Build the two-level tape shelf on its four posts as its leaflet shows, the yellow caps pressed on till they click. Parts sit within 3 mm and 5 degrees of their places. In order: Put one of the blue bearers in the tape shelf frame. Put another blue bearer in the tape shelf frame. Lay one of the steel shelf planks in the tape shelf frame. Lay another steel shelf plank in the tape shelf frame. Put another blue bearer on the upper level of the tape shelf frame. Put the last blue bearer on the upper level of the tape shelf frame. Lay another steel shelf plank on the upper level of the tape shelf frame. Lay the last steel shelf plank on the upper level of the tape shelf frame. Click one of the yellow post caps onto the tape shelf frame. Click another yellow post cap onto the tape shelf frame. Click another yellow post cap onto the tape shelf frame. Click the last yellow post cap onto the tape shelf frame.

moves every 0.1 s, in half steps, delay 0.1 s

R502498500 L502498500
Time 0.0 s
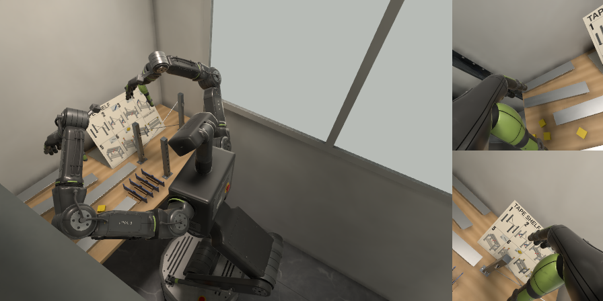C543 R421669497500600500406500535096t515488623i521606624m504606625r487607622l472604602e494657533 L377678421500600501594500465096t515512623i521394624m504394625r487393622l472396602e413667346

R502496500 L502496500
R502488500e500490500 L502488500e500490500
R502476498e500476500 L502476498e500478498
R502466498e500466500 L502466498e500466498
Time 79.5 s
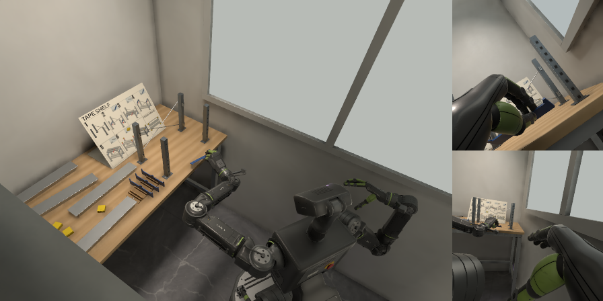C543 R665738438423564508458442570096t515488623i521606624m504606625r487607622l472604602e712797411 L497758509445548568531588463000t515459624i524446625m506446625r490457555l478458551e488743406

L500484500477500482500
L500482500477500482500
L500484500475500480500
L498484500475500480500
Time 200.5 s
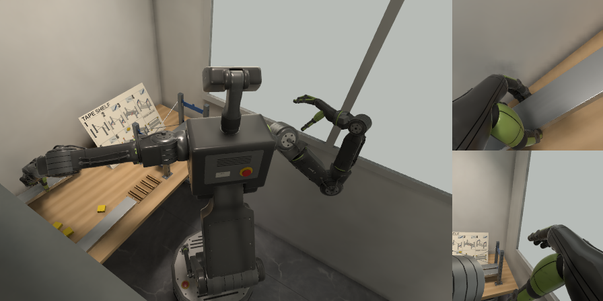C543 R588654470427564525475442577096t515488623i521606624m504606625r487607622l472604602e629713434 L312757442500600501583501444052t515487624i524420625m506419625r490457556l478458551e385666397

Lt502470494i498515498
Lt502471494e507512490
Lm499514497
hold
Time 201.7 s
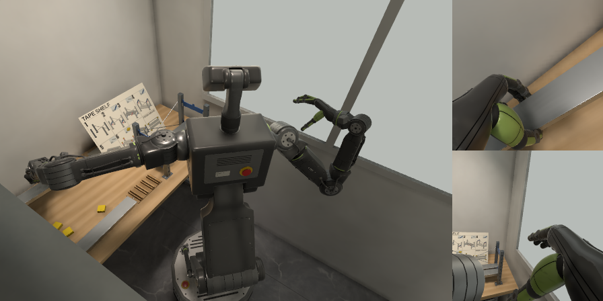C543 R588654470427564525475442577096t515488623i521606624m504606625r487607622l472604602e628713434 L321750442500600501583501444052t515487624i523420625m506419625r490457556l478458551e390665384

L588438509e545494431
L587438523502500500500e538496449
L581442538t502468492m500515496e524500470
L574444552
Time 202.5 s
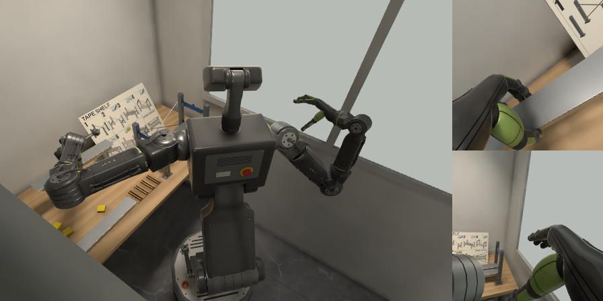C543 R588654470427564525475442577096t515488623i521606624m504606625r487607622l472604602e628713434 L354726456499600501584502445052t515486624i523419626m506419625r490457556l478458551e399662371

L550456586500500500500t502469493
L550456584500498500500
L554456582
L558456581
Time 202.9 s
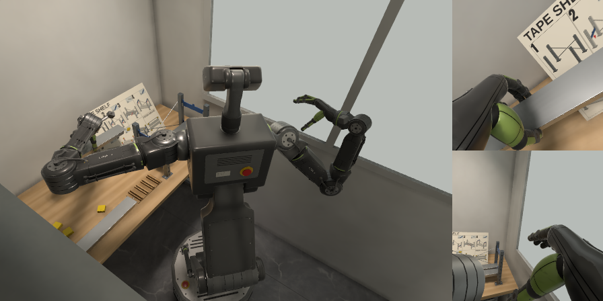C543 R588654470427564525475442577096t515488623i521606624m504606625r487607622l472604602e628713434 L365717474499600501584502446052t515486624i523419626m506419625r490457556l478458551e391663384

L560454577t502471493
L563452573500498500500
L567454569
L569454565
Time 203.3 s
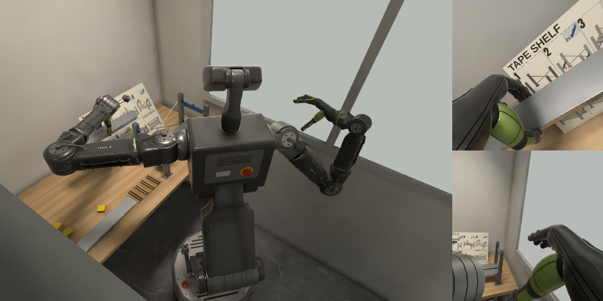C543 R588654471427564525475442577096t515488623i521606624m504606625r487607622l472604602e628713434 L378707491499600501585501447052t515487624i523420626m506419625r490457556l478458551e384662402

L573454564
L578456560e499480594
L580462556t502471494i499515498m500514497e505472595
L584468553e511476595
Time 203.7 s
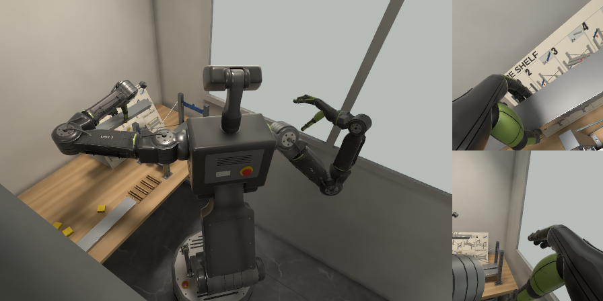C543 R588654471427564525475442577096t515488623i521606624m504606625r487607622l472604602e628713434 L394697505499600501585501447052t515487624i523420626m506419625r490457556l478458551e382660423

L591480547
L595488543
L600500536500498500500
L600510530e537480589
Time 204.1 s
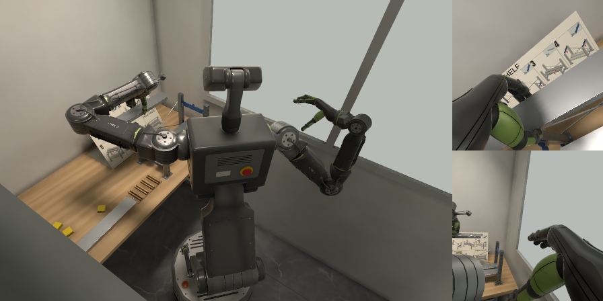C543 R588654471427564525475442577096t515488623i521606624m504606625r487607622l472604602e628713434 L414693516499600501585501447052t515487624i524420626m507419625r490457556l478458551e386655444

L599520522e544462580
L597524515e551454574
L597528513500498498500e563450575
L595530513e571450572
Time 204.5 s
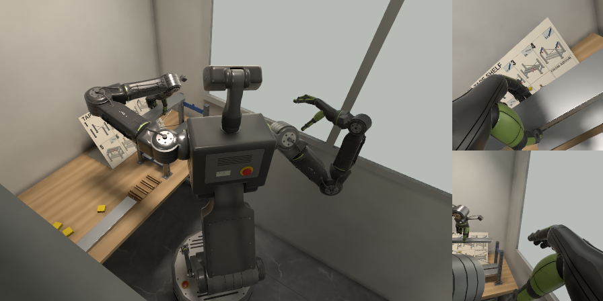C543 R588654471427564525475442577096t515488623i521606624m504606625r487607622l472604602e628713434 L439698521498600501585502448052t515487624i524420626m507419625r490457556l478458551e400646467

L583534510e569464563
L568536507e560494555
L538532503t502472495i499514498e535512535
L510526499e515514515
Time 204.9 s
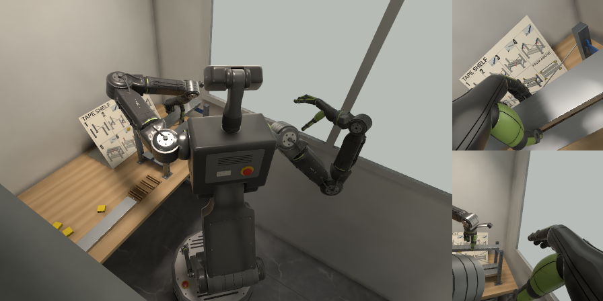C543 R589655471427564525475442577096t515488623i521606624m504606625r487607622l472604602e628713434 L457706524499600501586502449052t515487624i524420626m507419625r490457556l478458551e412643479

L496512498m499513497
Lt502471494
L500498498500500500500t502470493i499515497m499514496
Lt502468492i499516497m499515496
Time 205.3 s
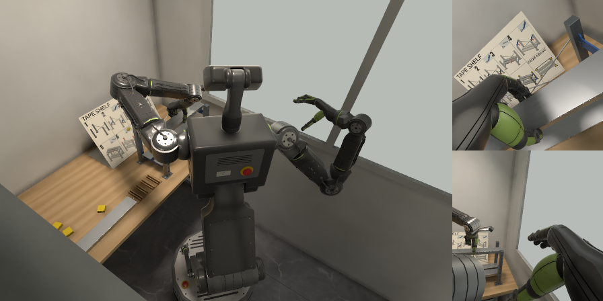C543 R588654471427564525475442577096t515488623i521606624m504606625r487607622l472604602e628713434 L457709524499600501586501449052t515487625i524420626m506419625r490457556l478458551e412644479

Lt503466492i499517497m499516496
L498496498t503465491i498518497m499517496
L496496498
L496498496500498500500t503466491i499517497
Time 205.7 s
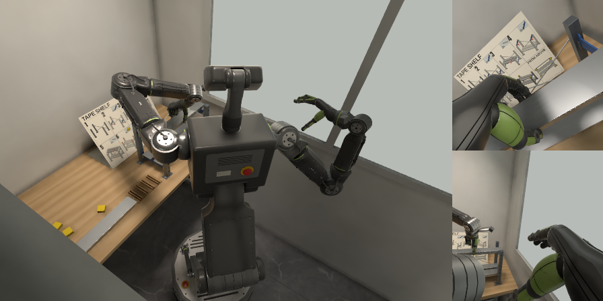C543 R589655471427564525475442577096t515488623i521606624m504606625r487607622l472604602e628713434 L457709524499600501586501449052t515487625i524420625m506420625r490457556l478458551e412644480

L498502494t502467492m500516496
L500506494
L500508494498500502500t502469493i499516498m500515496
L500508496t502471494i499515498m500514497
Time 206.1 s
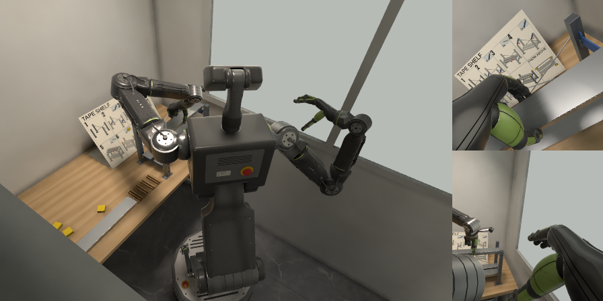C543 R588654471427564525475442577096t515488623i521606624m504606625r487607622l472604602e628713434 L457710523499600500586501450052t515487625i524420625m506419625r490457556l478458551e412644480

L498508498t502472494i499514498
L498508500m499513497
L498508498t502473494
L498508498
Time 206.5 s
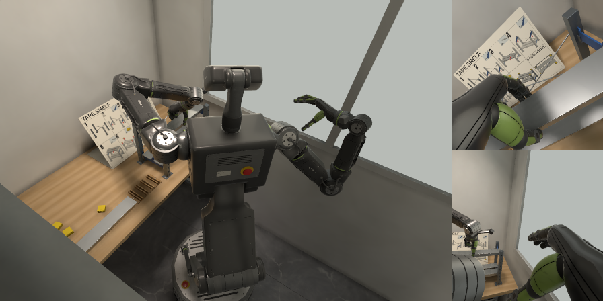C543 R588654471427564525475442577096t515488623i521606624m504606625r487607622l472604602e628713434 L457713523498600499586502450052t515487625i524420625m507419625r490457556l478458551e413646481

L498508498t502472494
L498508498t502469493i498516498m500515496
L498508498t502468493
L498506498
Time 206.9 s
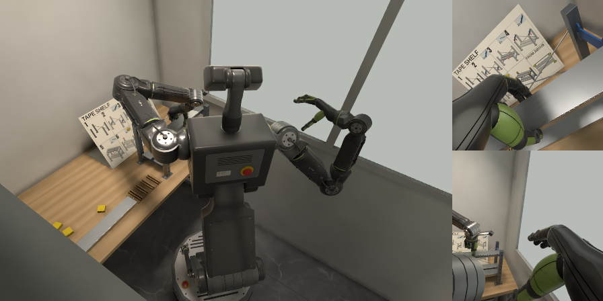C543 R588654471427564525475442577096t515488623i521606624m504606625r487607622l472604602e628713434 L457715523498600499587502450052t515487624i524420625m506419625r490457556l478458551e413647481

L498504498
Lt502469493m499515496
hold
hold
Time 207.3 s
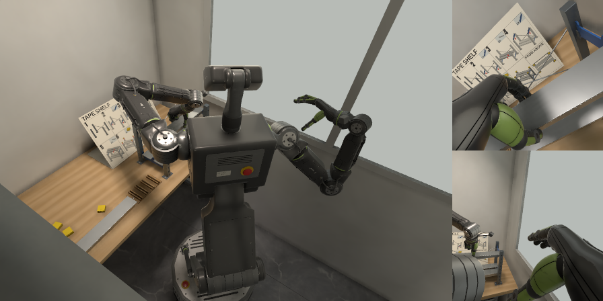C543 R588654471427564525475442577096t515488623i521606624m504606625r487607622l472604602e628713434 L457716523498600500586502450052t515486624i524420626m507419625r490457556l478458551e413648481

Lt501482497i499509499m500509498
Lt500498500i500501500m500501500
Lt500502500i500498500m500498500
Lt500504500i500496500m500496500
Lt500508500i500493500m500493500r500501502l500501501
Li500493500r500502504l501502503
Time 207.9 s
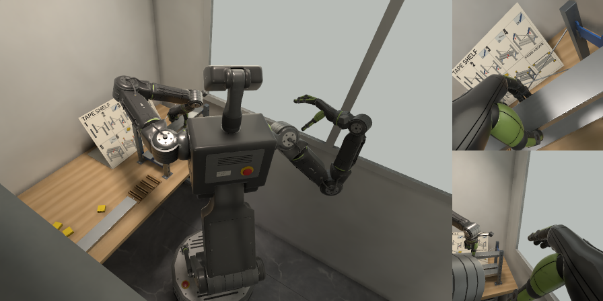C543 R588654471427564525475442577096t515488623i521606624m504606625r487607622l472604602e628713434 L457716523498600499586501450057t515489624i524417626m506417626r490457556l478458551e413648481

Lt500503500i500498500m500498500r500501503l501502506
Lr500501506l500500504
L498498500t500498500l500500502
Lr500501505l500500502
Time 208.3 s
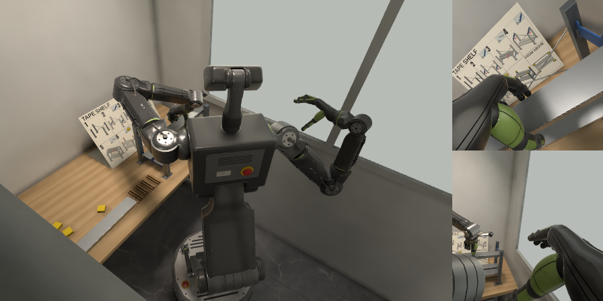C543 R588654471427564525475442577096t515488623i521606624m504606625r487607622l472604602e628713434 L457717523498600499586502450068t515495624i524412626m506412626r490459560l478460556e413648481

hold
Lr500500502
Ll501500501
Ll501500501
hold
Ll500501501
hold
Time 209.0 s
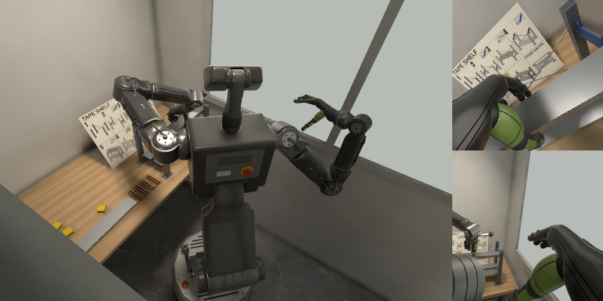C543 R588654471427564525475442577096t515488623i521606624m504606625r487607622l472604602e628713434 L457716523498600500586502450066t515493624i523413626m506413626r490460566l479460559e413648481

L494500496
hold
hold
hold
L498488500
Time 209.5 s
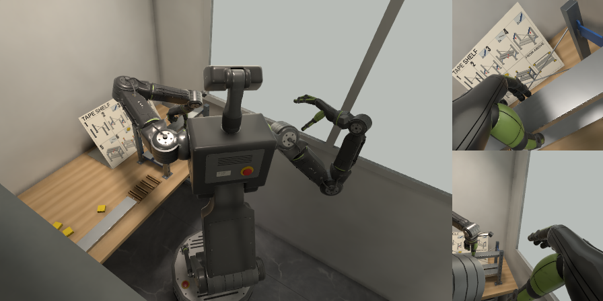C543 R588654471427564525475442577096t515488623i521606624m504606625r487607622l472604602e628713434 L457717523498600500586502450066t515493624i523413626m506413626r490460566l478461559e413648481

L498478500
L498466498
L498454498e499468490
L496438498502500498500e501442482
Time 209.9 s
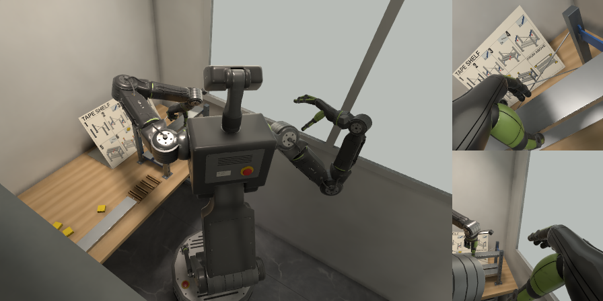C543 R588654471427564525475442577096t515488623i521606624m504606625r487607622l472604602e628713434 L457712523498600499586502450066t515493624i523413626m506413626r490460566l478461559e412646480

L496424500e500436476
L496424500500500498500e496452476
L496432500e502456478
L496448500500500498500e504458480
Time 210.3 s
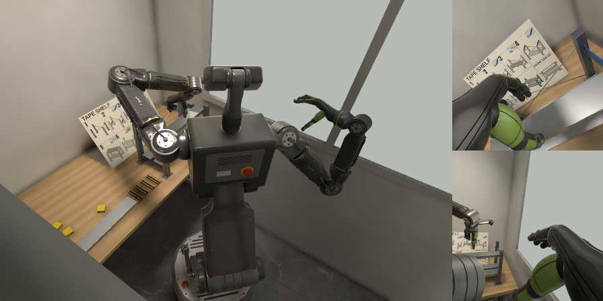C543 R588655471427564525475442577096t515488623i521606624m504606625r487607622l472604602e628713434 L457697523499600501586501450066t515493624i523413626m506413626r490460566l478461559e412634476

L498468500e503468484
L498484498
L498496498
hold
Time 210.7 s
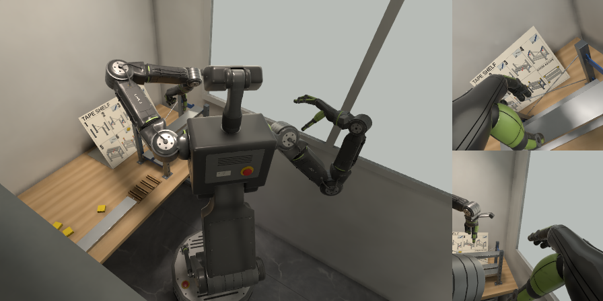C543 R588655471427564525475442577096t515488623i521606624m504606625r487607622l472604602e628713434 L457690523500600501586500450066t515493624i523413626m506413626r490460566l478461559e413627473

hold
hold
B500500501
B497498508
B492496521
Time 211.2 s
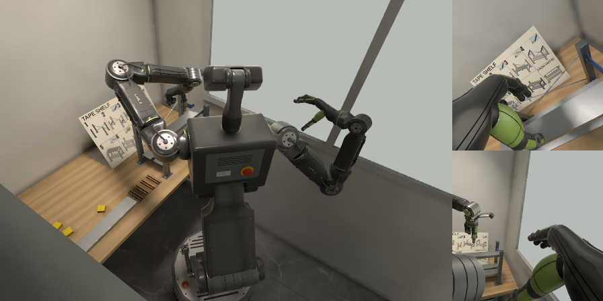C543 R588654471427564525475442577096t515488623i521606624m504606625r487607622l472604602e628713434 L456690523500600501587500450066t515493624i523413626m506413626r490460566l478461559e413628473

B486493536
B481490549
B478487559
B475486566
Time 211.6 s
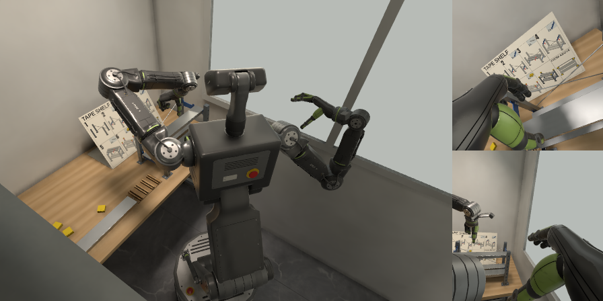C543 R587654474425564516466442574096t515488623i521606624m504606625r487607622l472604602e631713440 L450690509500600500592500461066t515493624i523413626m506413626r490460566l478461559e413627457

B474485570
B474485570
B475486566
B478488560
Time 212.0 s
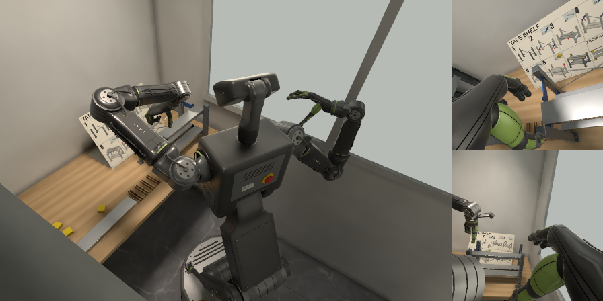C543 R584654478423564499451442565096t515488623i521606624m504606625r487607622l472604602e634713455 L443690483500600501598500481066t515493624i523413626m506413626r490460566l478461559e417628426

B482490551
B486492537
B491495523
hold
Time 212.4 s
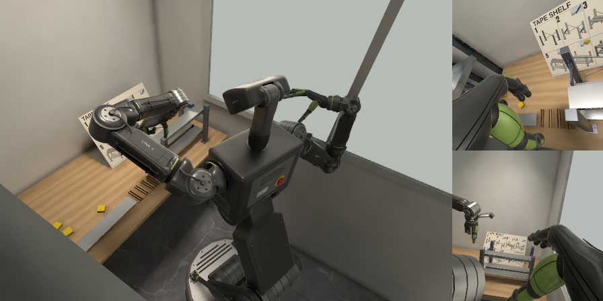C543 R582654481424564489442441557096t515488623i521606624m504606625r487607622l472604602e634713466 L441689466500600501600500495066t515493624i523413626m506413626r490460566l478461559e425628403

hold
hold
hold
hold
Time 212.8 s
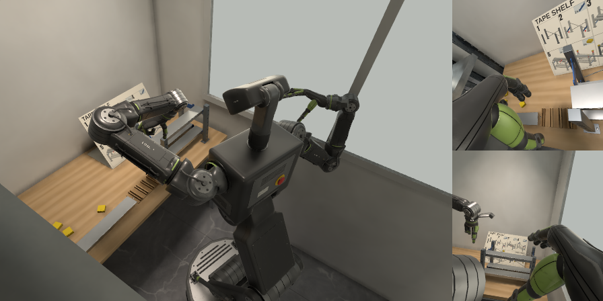C543 R581654481424564488442442557096t515488623i521606624m504606625r487607622l472604602e634713467 L440690466500600500600500496066t515493624i523413626m506413626r490460566l478461559e426628401

hold
hold
L498498498
hold
hold
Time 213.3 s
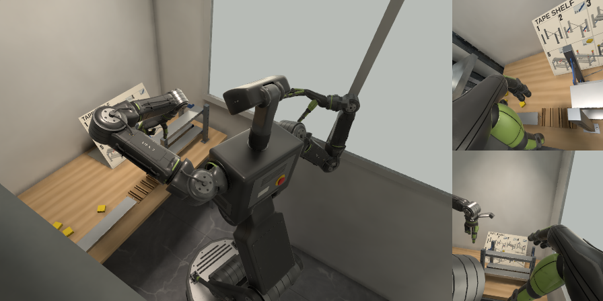C543 R582654481424564488442442557096t515488623i521606624m504606625r487607622l472604602e634713467 L441690466500600500600500496066t515493624i523413626m506413626r490460566l478461559e426628401

L493506489t500504500i500496500m500496500
L484516477500502500500
L471534462500506500500
L460550449500510500500
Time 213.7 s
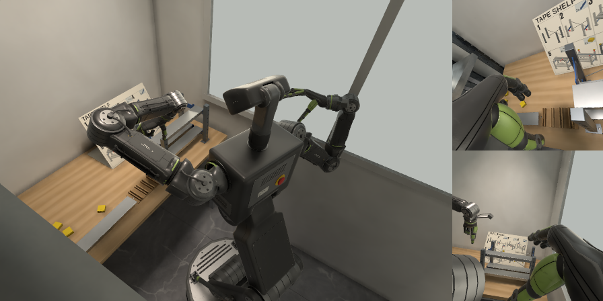C543 R582655481424564488442442557096t515488623i521606624m504606625r487607622l472604602e634713467 L439691464500600500600500495071t515496624i524410626m506410626r490460566l478461559e424629399

L451562438500512500500
L449568434500512498500
L447570432500514498500e479546408
L447568432500514500500e487544405
